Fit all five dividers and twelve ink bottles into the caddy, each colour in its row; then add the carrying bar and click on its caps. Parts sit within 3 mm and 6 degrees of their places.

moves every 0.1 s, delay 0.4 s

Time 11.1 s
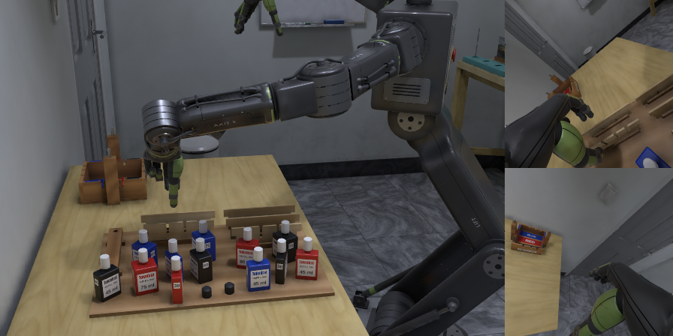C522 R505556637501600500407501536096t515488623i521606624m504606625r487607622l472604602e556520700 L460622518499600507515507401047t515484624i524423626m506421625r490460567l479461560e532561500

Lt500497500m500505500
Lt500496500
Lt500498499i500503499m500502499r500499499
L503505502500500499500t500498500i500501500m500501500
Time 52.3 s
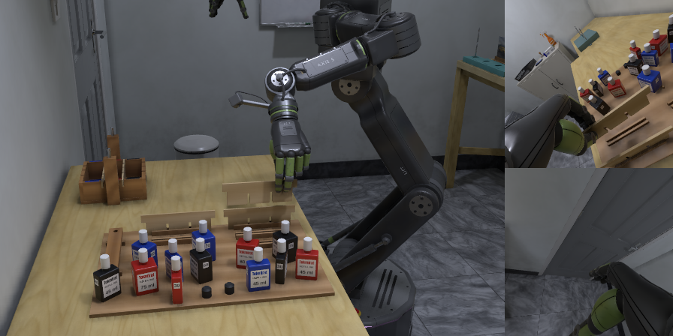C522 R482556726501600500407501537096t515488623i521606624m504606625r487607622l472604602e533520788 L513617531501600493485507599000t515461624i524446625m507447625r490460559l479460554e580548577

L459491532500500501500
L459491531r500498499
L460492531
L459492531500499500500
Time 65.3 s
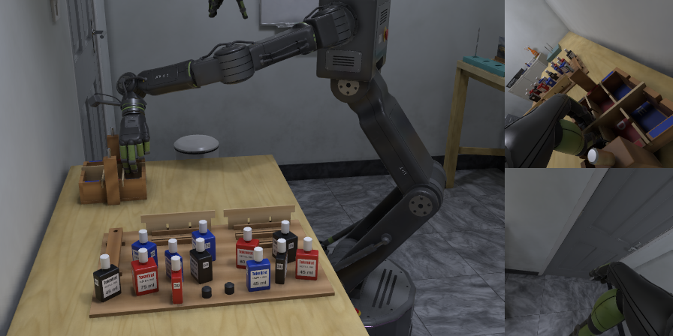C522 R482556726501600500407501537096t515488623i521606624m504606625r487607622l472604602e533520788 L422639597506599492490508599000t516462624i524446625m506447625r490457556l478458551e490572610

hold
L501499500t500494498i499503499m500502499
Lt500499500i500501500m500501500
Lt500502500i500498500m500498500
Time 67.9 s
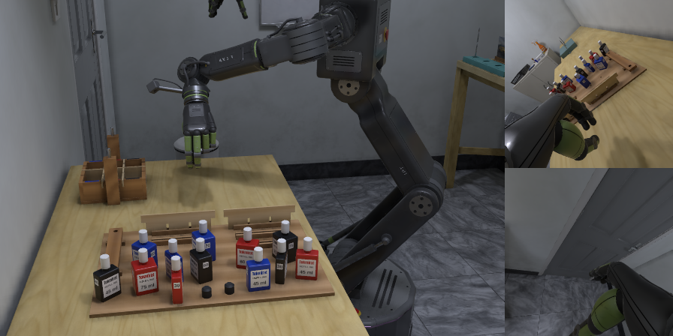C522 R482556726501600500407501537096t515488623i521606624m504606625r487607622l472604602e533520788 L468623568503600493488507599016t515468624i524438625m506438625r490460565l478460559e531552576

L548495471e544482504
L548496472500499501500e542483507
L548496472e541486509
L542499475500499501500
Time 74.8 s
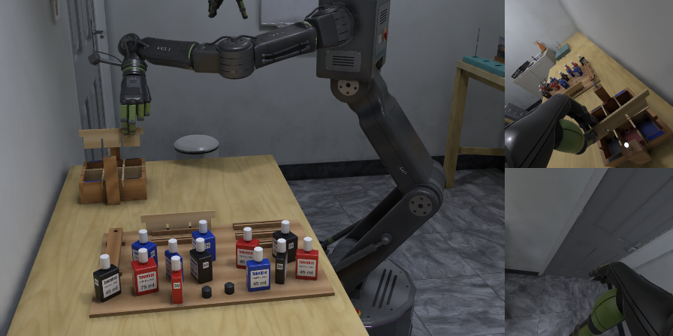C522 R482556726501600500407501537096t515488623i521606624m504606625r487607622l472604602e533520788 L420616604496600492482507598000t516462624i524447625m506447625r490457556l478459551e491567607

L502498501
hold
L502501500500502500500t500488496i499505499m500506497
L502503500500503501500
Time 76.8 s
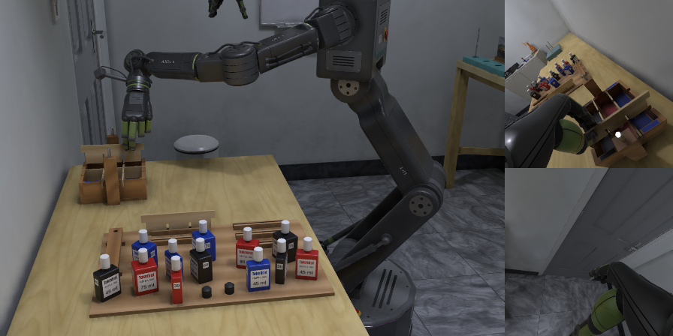C522 R482556726501600500407501537096t515488623i521606624m504606625r487607622l472604602e533520788 L421625603493600493489506599000t516461624i524446626m507447625r490457556l478458551e493571605

L502500501497499503500
L502501501
L502502500
L502501500
L503500501
L503501501
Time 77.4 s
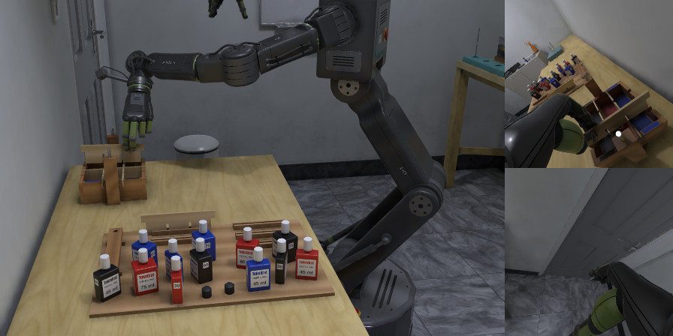C522 R482556726501600500407501537096t515488623i521606624m504606625r487607622l472604602e533520788 L421625604491599491488508599000t516461624i524446626m507447625r490457556l478459551e493572605

L503503501
L501503500500500499500
L498502500501500496500
L498502500501500496500
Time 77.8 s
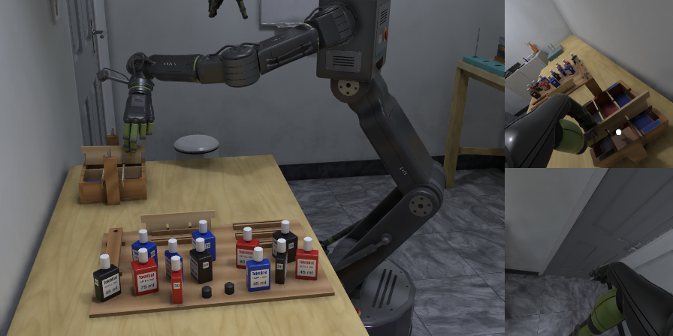C522 R482556726501600500407501537096t515488623i521606624m504606625r487607622l472604602e533520788 L421626603491599491488508599000t516461624i524446626m507447625r490457556l478459551e494572605

L500503501
L502504501
L502504501e498499502
L502503501
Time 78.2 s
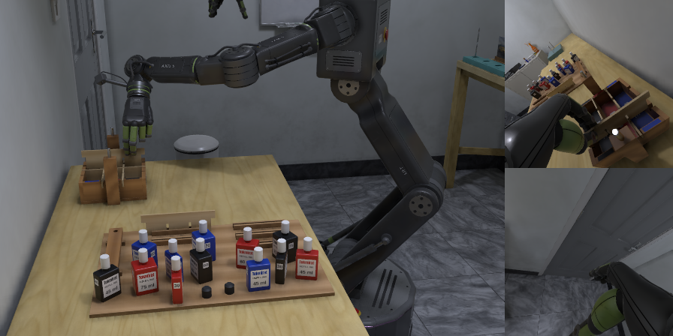C522 R482556726501600500407501537096t515488623i521606624m504606625r487607622l472604602e533520788 L421628603495600492488508599000t516461624i524447626m507447625r490457556l478458551e492573607

L501501502
L500500503
hold
hold
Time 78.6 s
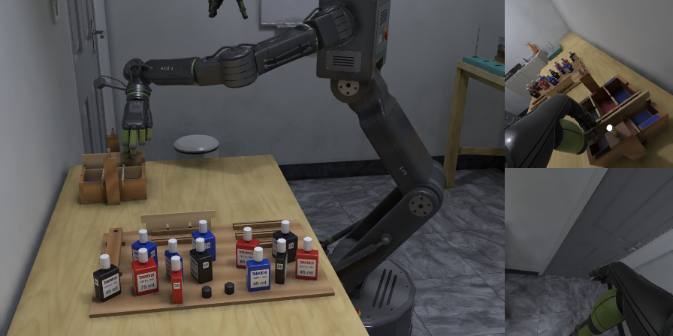C522 R482556726501600500407501537096t515488623i521606624m504606625r487607622l472604602e533520788 L421631603495600492488508599000t516461624i524447626m507447625r490457556l478458551e492573607

hold
L502499501
L502500501
L501501501
L501502501
L501503501
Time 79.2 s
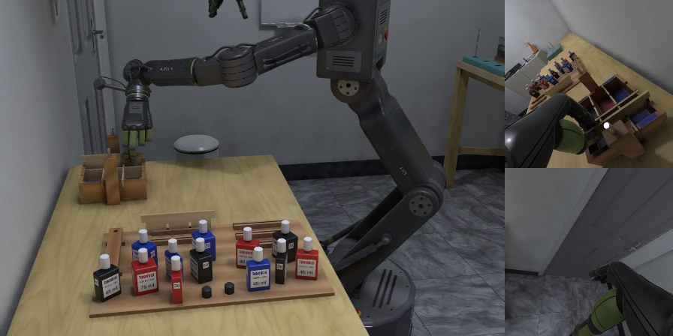C522 R482556726501600500407501537096t515488623i521606624m504606625r487607622l472604602e533520788 L421631604495600492488508599000t516461624i524447626m507447625r490457556l478458551e492573608

L502504501
L502504500
L501503500
L501503501
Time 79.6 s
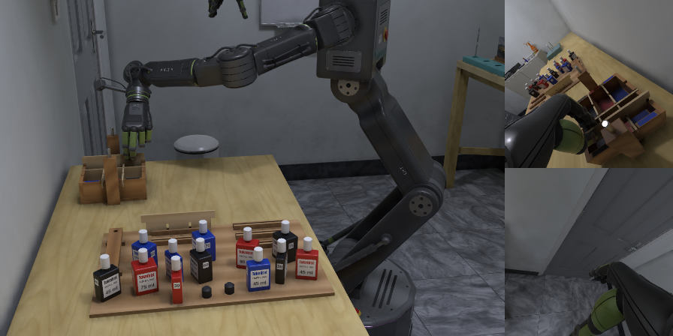C522 R482556726501600500407501537096t515488623i521606624m504606625r487607622l472604602e533520788 L421632604495600492488508599000t516461624i524447626m507447625r490457556l478458551e491574608

L501504501
L501504501
L502503501
hold
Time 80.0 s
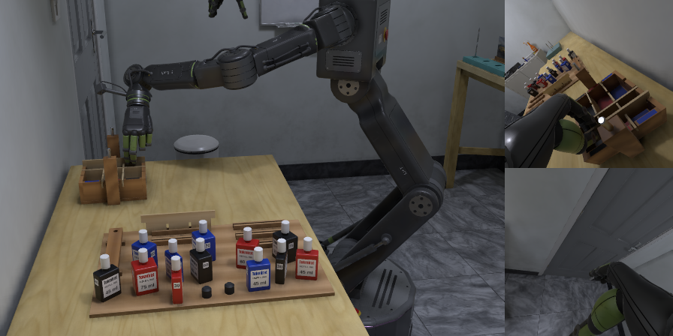C522 R482556726501600500407501537096t515488623i521606624m504606625r487607622l472604602e533520788 L421635604495600492488508599000t516461624i524446626m507447625r490457556l478458551e491575609

hold
hold
Lt501493498i499503499m499504498
Lt500499500i500501500m500501500
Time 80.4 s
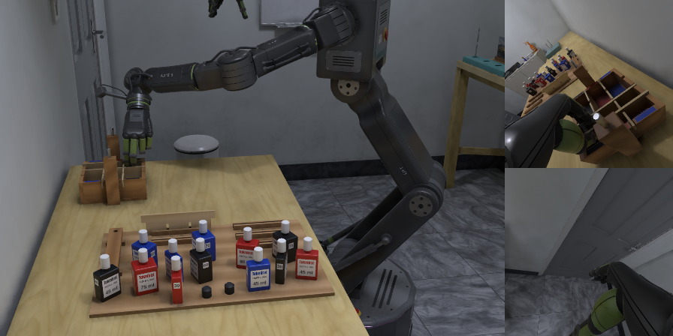C522 R482556726501600500407501537096t515488623i521606624m504606625r487607622l472604602e533520788 L421637604495600492488508599000t516461624i524446626m507447625r490457556l478458551e491576609

Lt500502500i500498500m500498500
Lt500504500i500496500m500496500
Lt500507499i501489500m500492499r500501501l500501501
L501499500i500493500r500501502l501502503
Lt499503500i500497499r500502506l501502505
Lt499503501m500495501r500501504
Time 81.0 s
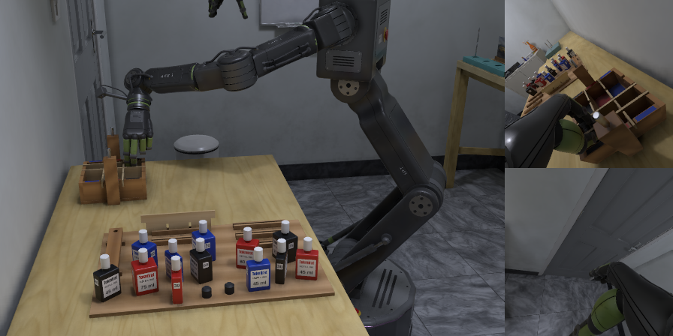C522 R482556726501600500407501537096t515488623i521606624m504606625r487607622l472604602e533520788 L421637604495600492488508599004t516463625i524444626m507445626r490457556l478458551e491576609

L502493500m499495502r500502504
L503479499t499503501r500502503l500500502
L508470491500499499500t500503501i500499501r500501503
L519474475t500501500i500499500m500500499l500500502
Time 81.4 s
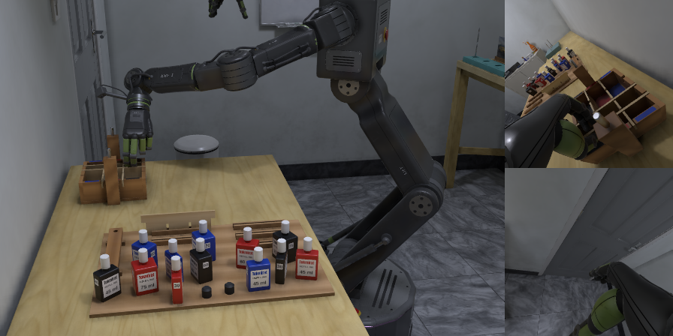C522 R482556726501600500407501537096t515488623i521606624m504606625r487607622l472604602e533520788 L421637604495600492488508599011t516466624i524439625m507440624r490459561l479461555e491576609

L528483462i500499500m500501499r500500502l500500502
L533490456501500499500r500500502
L533493455l500500502
L532493456r500499501
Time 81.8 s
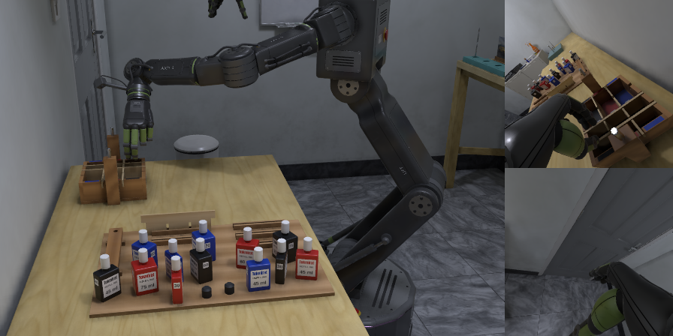C522 R482556726501600500407501537096t515488623i521606624m504606625r487607622l472604602e533520788 L423629601496600492488508599017t515469625i524438626m506437626r490461564l479461557e493573606

L532493456500499499500
L532494456
L533494455500499499500
L533493456
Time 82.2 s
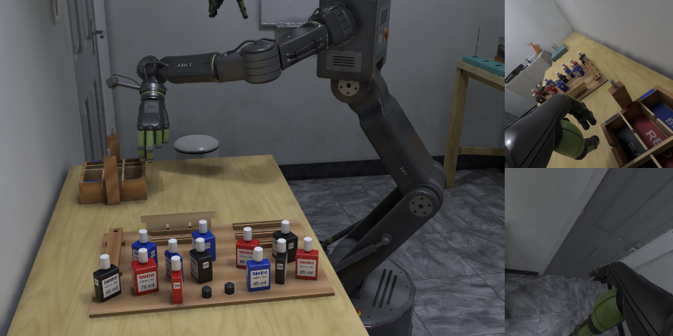C522 R482556725501600500407501537096t515488623i521606624m504606625r487607622l472604602e533520788 L438625579497600492487507599016t515469624i524438625m506438625r490460566l478461560e510565587

L533493456501499499500
L532493456
L532494456e525484492
L532494456500500499500
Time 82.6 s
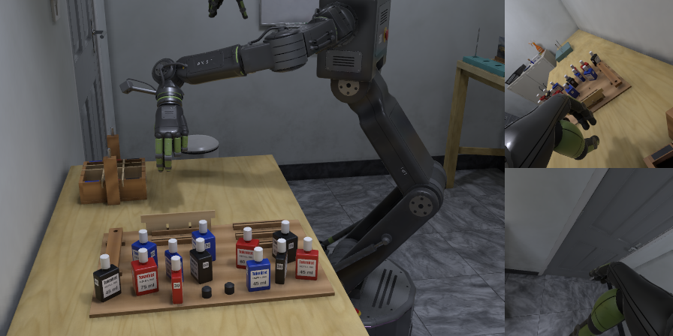C522 R482556726501600500407501537096t515488623i521606624m504606625r487607622l472604602e533520788 L450623562499600492486507599016t515469624i524438625m506438625r490460566l478461560e520558581

L529497461
L520507474
L511513487500499500500
L504509496
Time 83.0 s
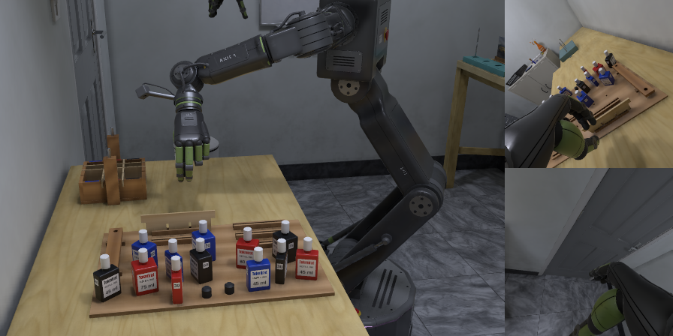C522 R482556726501600500407501537096t515488623i521606624m504606625r487607622l472604602e533520788 L464621542500600494486506599016t515469624i524438625m506438625r490460566l478461560e532549576

hold
L501498501
hold
L502502501
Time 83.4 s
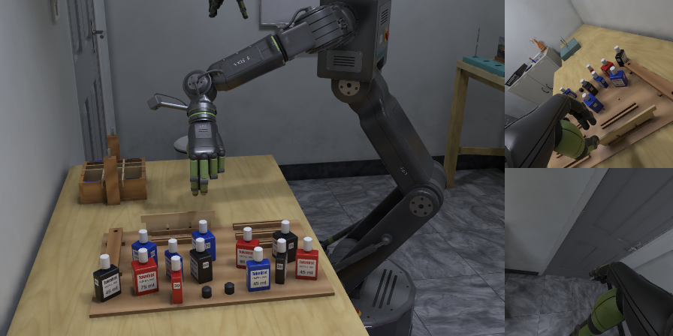C522 R482556726501600500407501537096t515488623i521606624m504606625r487607622l472604602e533520788 L472624532501600494485506599016t515469624i524438625m506438625r490460566l478461560e537546575

L502512501499500499500
L501520501
L500524500499500500500
L501525500
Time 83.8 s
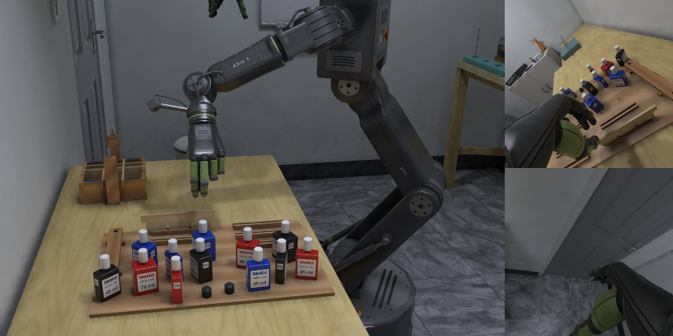C522 R482556726501600500407501537096t515488623i521606624m504606625r487607622l472604602e533520788 L472624532501600494485506599016t515469624i524438625m506438625r490460566l478461560e537546575

L502523501
L501517501
L501508501
hold
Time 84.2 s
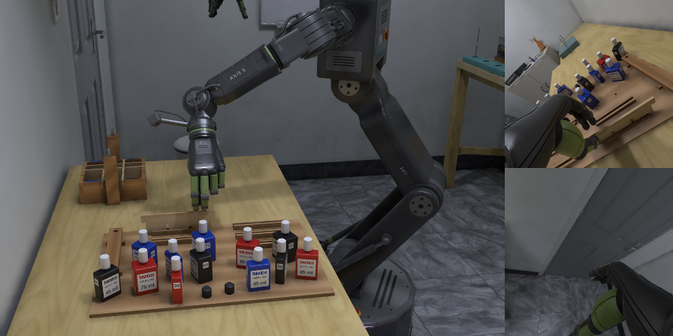C522 R482556726501600500407501537096t515488623i521606624m504606625r487607622l472604602e533520788 L472634532502600493485507599016t515469624i524438625m506438625r490460566l478461560e533548576

hold
L502498500t500498500i500502500m500502500
Lt500496499m500501500l501500499
Lt500495500i500504500m500504500l501500500
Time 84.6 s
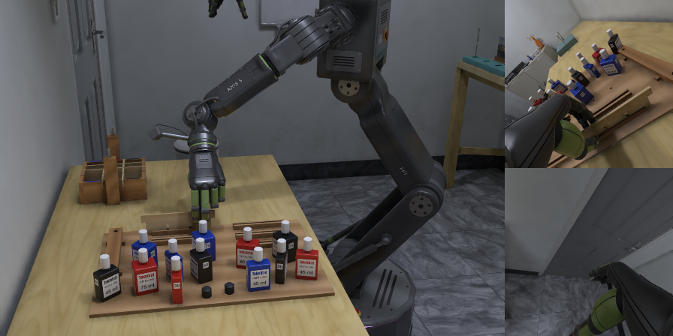C522 R482556726501600500407501537096t515488623i521606624m504606625r487607622l472604602e533520788 L472641532501600493485507599016t515469624i524438625m506438625r490460566l478461560e530551577

Lt500496500i500505500m500504500
Li500505500
Lt500496500i500505500m500504500
Lt500496500i500505500m500504500
Lt500496500i500505500m500504500
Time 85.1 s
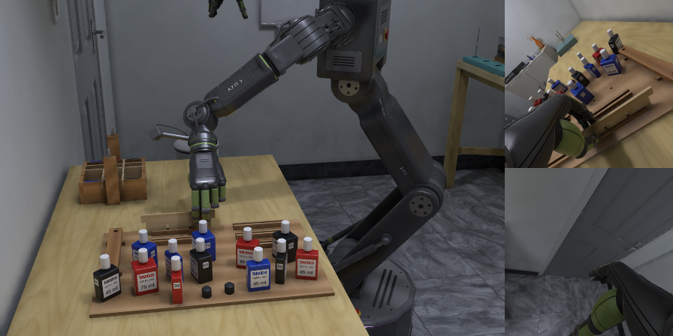C522 R482556726501600500407501537096t515488623i521606624m504606625r487607622l472604602e533520788 L472641532502600493485507599010t515465624i524440625m506440625r490460566l479461560e530551576

Lt500501500i499500500m500504500
Lt500497499i499502499m501500500
Lt501492497i499504498m500501498r500500499l500500499
Lt501487496i499506498m500503498r500500497l500500497
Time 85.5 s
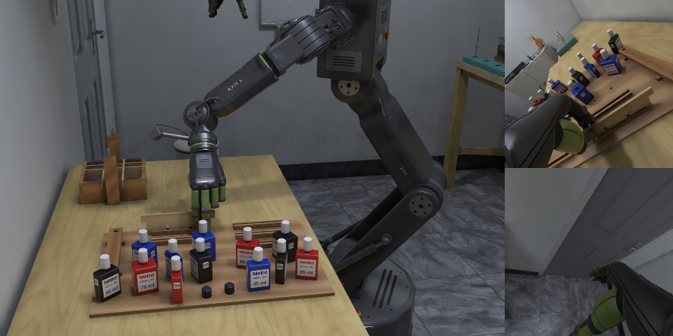C522 R482556726501600500407501537096t515488623i521606624m504606625r487607622l472604602e533520788 L472641532502600493485507599002t515462625i524446626m506445625r490460566l479461560e530551576

Lt501487496m499504498
L501495501i498506498r500500497
L501482501t501489497m500505498r500500497l501500497
L500468502t501490496i498507497
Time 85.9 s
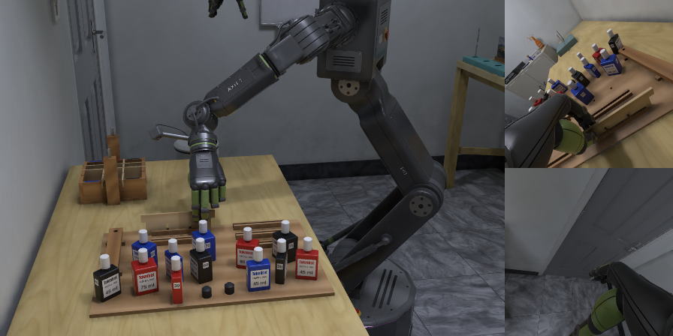C522 R482556726501600500407501537096t515488623i521606624m504606625r487607622l472604602e533520788 L472641532501600493485507599001t515462624i524446626m506445625r490460566l479461559e530551576

L494459510500500501500r500500497
L486457520r500500497l500500498
L478465529
L472473536500500501500i499505498r500499497l500500498
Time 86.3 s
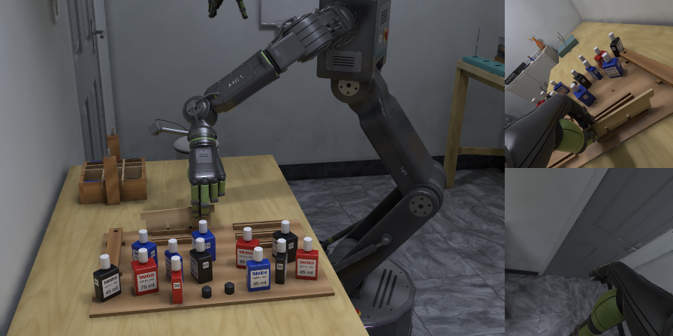C522 R482556726501600500407501537096t515488623i521606624m504606625r487607622l472604602e533520788 L472636532501600493485508599000t515460624i524446626m506445625r490460562l479461556e531550576

L468478539
L468478540500499501500
L469478540r499499499l500499499
L470477539
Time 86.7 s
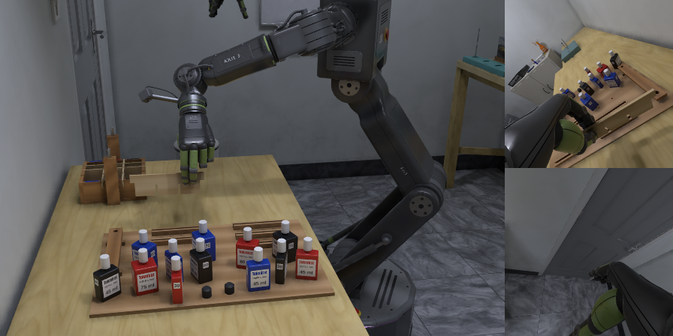C522 R482556726501600500407501537096t515488623i521606624m504606625r487607622l472604602e533520788 L462618544500600492485508599000t515461624i524447625m507446625r491460558l479461553e532549576

L470477539500500501500
L469478539r500498499l500499499
L469478539e463511524
L469479540499500501500
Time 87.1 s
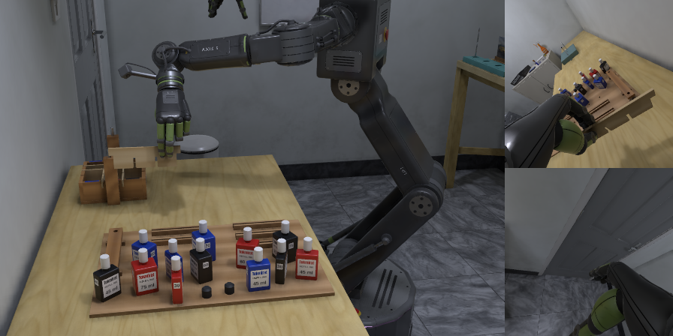C522 R482556726501600500407501537096t515488623i521606624m504606625r487607622l472604602e533520788 L450610558499600492484507598000t515461624i524447625m507446625r490459557l479460552e524554579

L470486539
L472500537500499501500
L480521526500499502500
L490538514
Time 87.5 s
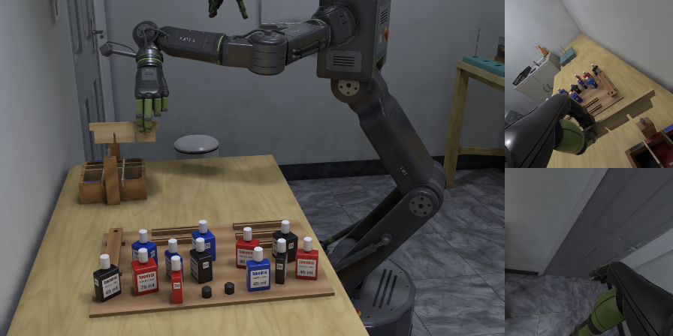C522 R482556726501600500407501537096t515488623i521606624m504606625r487607622l472604602e533520788 L435601575498600492484507598000t515461624i524447625m507446625r490457556l478459551e509561587

L497541505
L501535501
L502528500
L502522501
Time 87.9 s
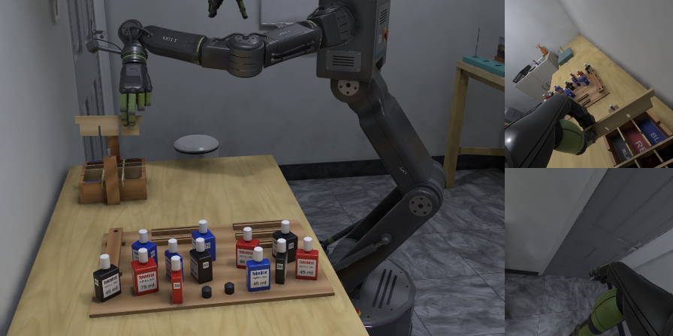C522 R482556726501600500407501537096t515488623i521606624m504606625r487607622l472604602e533520788 L424606589497600491483508598000t515461624i524447625m507446625r490457556l478459551e496565599

L501512501
L501503501
hold
hold
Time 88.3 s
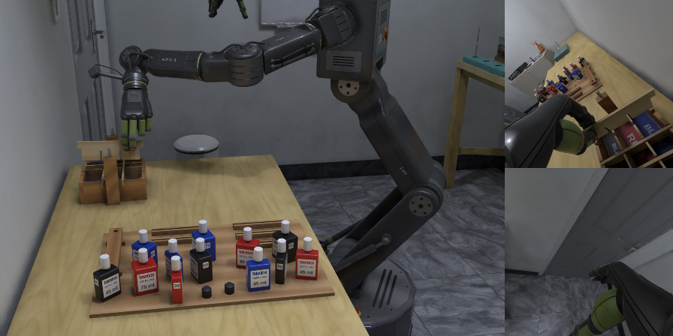C522 R482556726501600500407501537096t515488623i521606624m504606625r487607622l472604602e533520788 L424621589496600491483508598000t515461624i524447625m507446625r490457556l478459551e496570601

hold
L502500500500499501500m499505497l500499500
L502503500
L502504501499498501500
L502504501
L502504500500499501500
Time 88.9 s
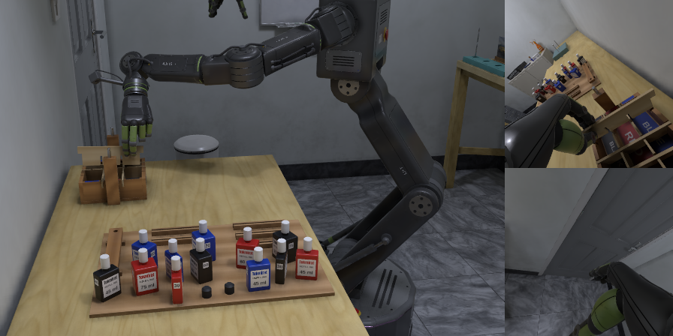C522 R482556726501600500407501537096t515488623i521606624m504606625r487607622l472604602e533520788 L424623589496600492483508598000t515461624i524447625m507446625r490457556l478459551e496572601

L501503500500499501500
L501501500
L502499501500499500500
L502498501
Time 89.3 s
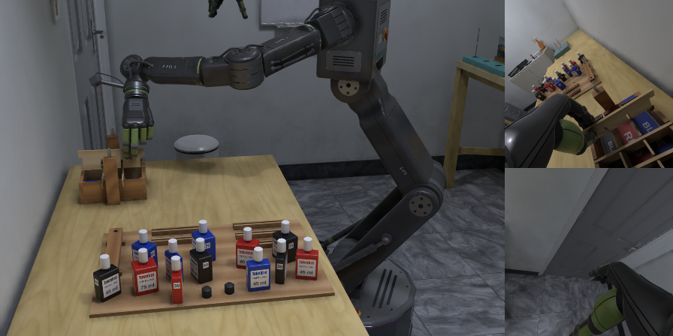C522 R482556726501600500407501537096t515488623i521606624m504606625r487607622l472604602e533520788 L424625589495599491480508598000t515461624i524447625m506446624r490457556l478458551e496573601

hold
hold
L502499500500501502500
L502500501501502503500
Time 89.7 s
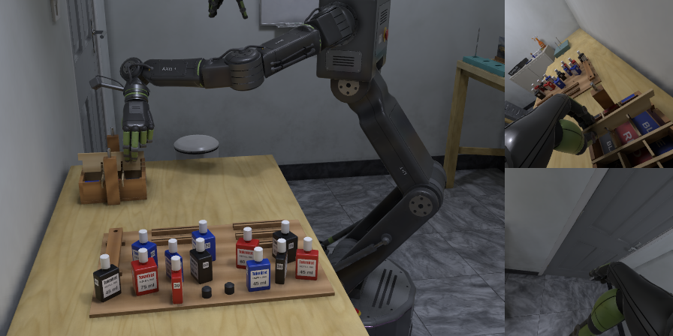C522 R482556726501600500407501537096t515488623i521606624m504606625r487607622l472604602e533520788 L424627589495599491479508597000t515461624i524447625m506446624r490457556l478458551e496573602

L502501500
L502502501
L503501501
L503500501
